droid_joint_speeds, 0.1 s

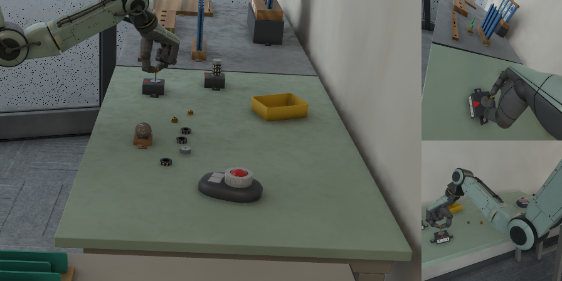R joints 4 24 92 19 -84 -29, 703 36 810, 0 0 -100, 88 48 0, 4, tips 22 38 129, 24 70 130, 8 54 76, -14 52 67. Torso joints 564. Camera 83 -1817 1416, 37 85 -38, 93 -37 6

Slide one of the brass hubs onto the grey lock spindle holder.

[0.00, -0.02, -0.04, 0.00, 0.06, -0.02, 1.00, 0.000, 0.000, 0.000, 0.000, 0.000, 0.000, 0.000, 0.000, 0.000, 0.000, 0.000, 0.000, 0.000]
